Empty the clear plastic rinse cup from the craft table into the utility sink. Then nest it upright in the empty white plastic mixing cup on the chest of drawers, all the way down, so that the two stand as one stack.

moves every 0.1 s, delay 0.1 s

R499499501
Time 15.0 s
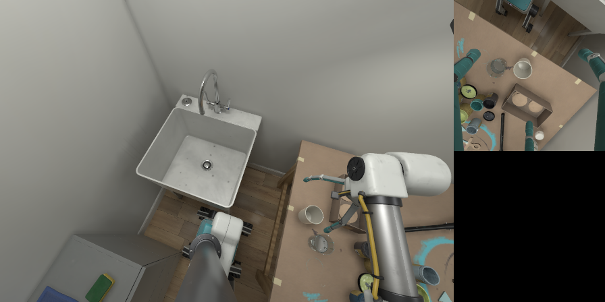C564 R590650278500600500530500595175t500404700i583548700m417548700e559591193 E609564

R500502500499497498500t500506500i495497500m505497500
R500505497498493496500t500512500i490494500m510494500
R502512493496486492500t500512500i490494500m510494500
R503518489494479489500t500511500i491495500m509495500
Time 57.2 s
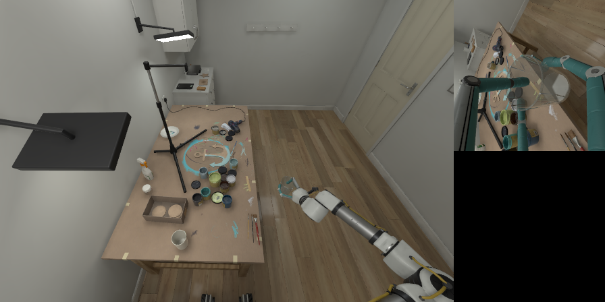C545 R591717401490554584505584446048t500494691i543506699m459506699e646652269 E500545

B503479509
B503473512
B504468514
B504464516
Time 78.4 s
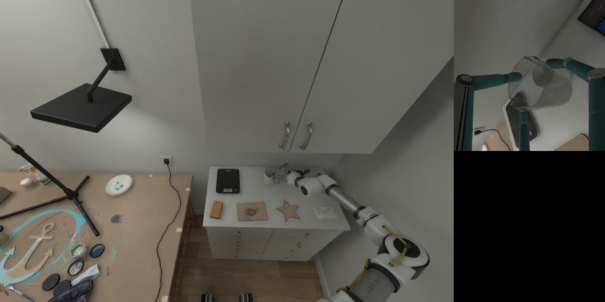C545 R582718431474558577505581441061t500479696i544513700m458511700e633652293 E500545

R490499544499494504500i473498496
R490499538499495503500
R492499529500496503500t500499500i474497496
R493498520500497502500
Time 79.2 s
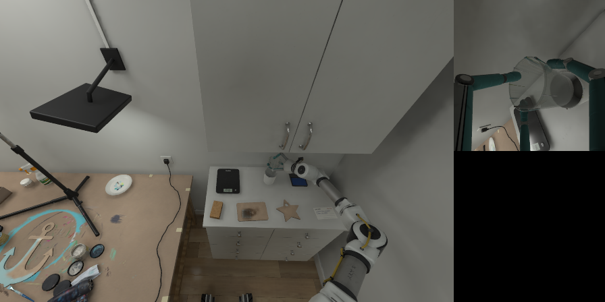C545 R579719446466558574506580440062t500478696i544513700m458512700e624663305 E500545

hold
hold
hold
hold
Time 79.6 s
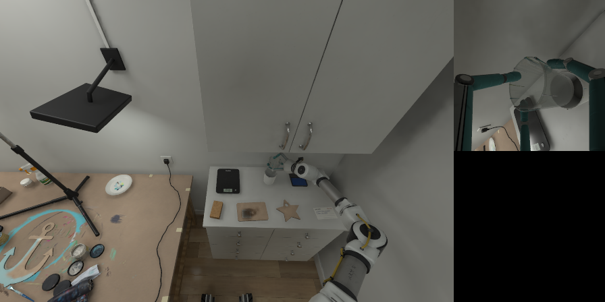C545 R579719446466558574506580440062t500478696i544513700m458513700e624663305 E500545

hold
hold
hold
hold
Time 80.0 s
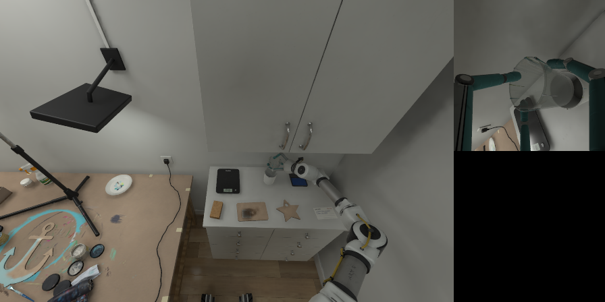C545 R579719446467558574506580440062t500478696i544513700m458513700e624663305 E500545

hold
hold
hold
hold
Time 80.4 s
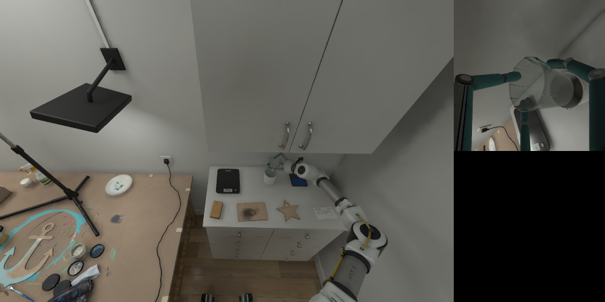C545 R579719446467558574506580440062t500478696i544513700m458513700e624663305 E500545

hold
hold
hold
hold
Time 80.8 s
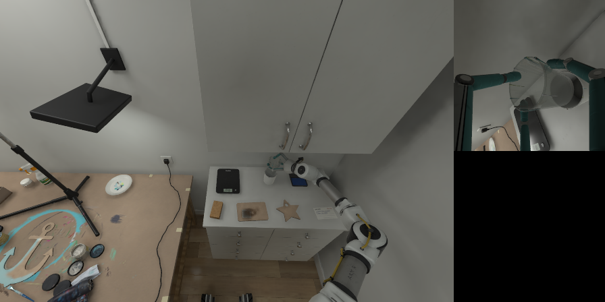C545 R579719446467558574506580440062t500478696i544513700m458513700e624663305 E500545

hold
hold
hold
hold
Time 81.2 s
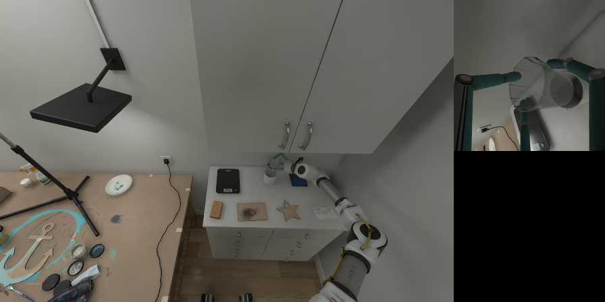C545 R579719446467558574506580440062t500478696i544513700m458513700e624663305 E500545

hold
hold
hold
hold
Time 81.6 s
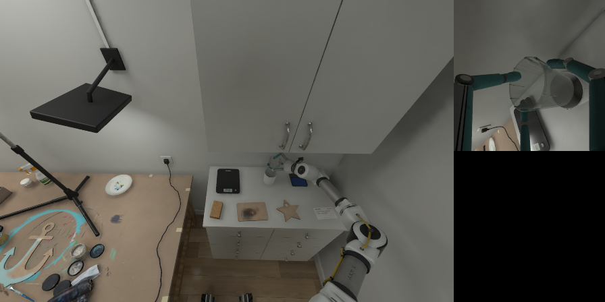C545 R579719446467558574506580440062t500478696i544513700m458513700e624663305 E500545

hold
hold
hold
hold
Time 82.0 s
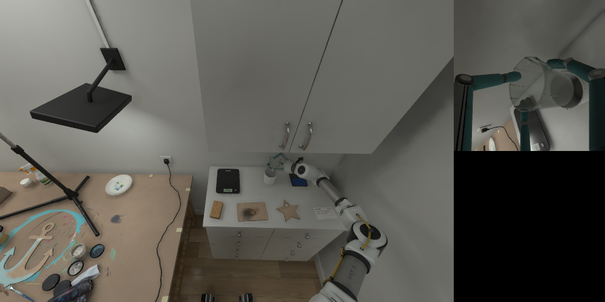C545 R579719446467558574506580440062t500478696i544513700m458513700e624663305 E500545

hold
hold
hold
hold
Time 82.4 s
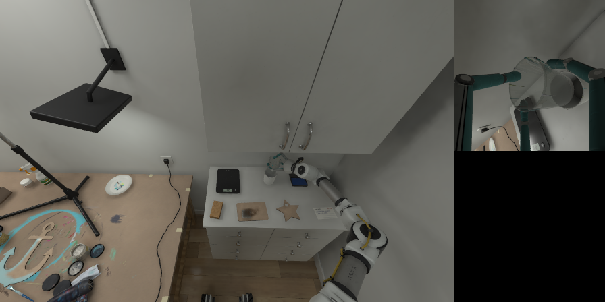C545 R579719446467558574506580440062t500478696i544513700m458513700e624663305 E500545

hold
hold
hold
hold
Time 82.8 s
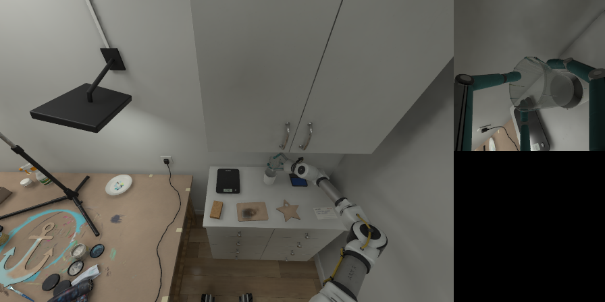C545 R579719446467558574506580440062t500478696i544513700m458513700e624663305 E500545

R499501499
R499503499499500499500
R499505498
R499505498
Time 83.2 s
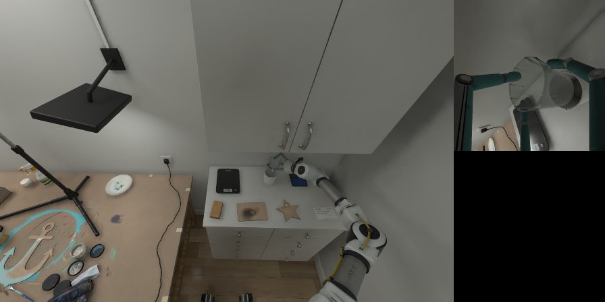C545 R579720446467559574506580440062t500478696i544513700m458513700e623663305 E500545

R499505498
R498505498
R498506498500499499500
R497506498501499499500
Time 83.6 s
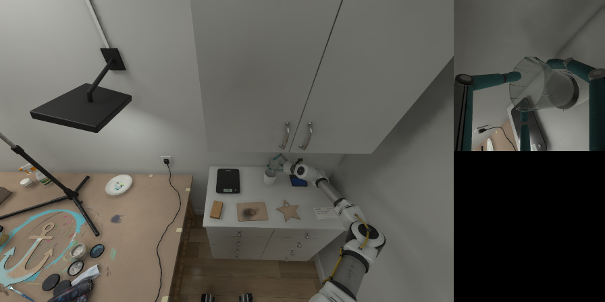C545 R579723446467559574507579440062t500478696i544513700m458513700e623665305 E500545

R497505498501500498500
R496505497502500498500
R496505496502500497500
R495505496503500496500
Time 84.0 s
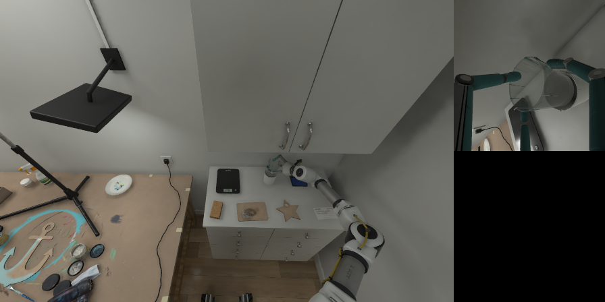C545 R578725445468558575509580441062t500478696i544513700m458513700e623665305 E500545

R495504496503500495500
R494504496504500495500
R495504496503500496500
R496505496503500496500
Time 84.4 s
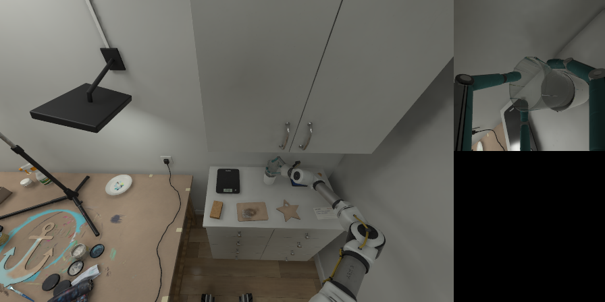C545 R577727445471557577513582445062t500478696i544513700m458513700e624664305 E500545

R496505496503500496500
R495505496
R495505496502500497500
R495505496502500497500
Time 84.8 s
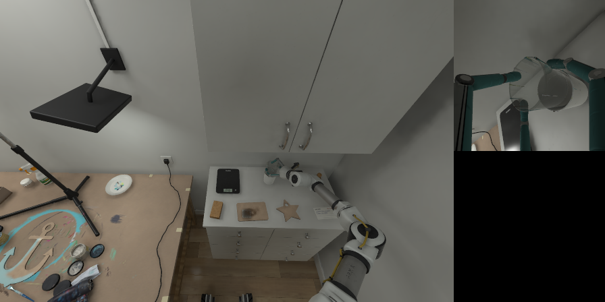C545 R577730444473556579516583447062t500478696i544513700m458513700e624664305 E500545

R496505496
R496505497502500498500
R497505497
R497506498
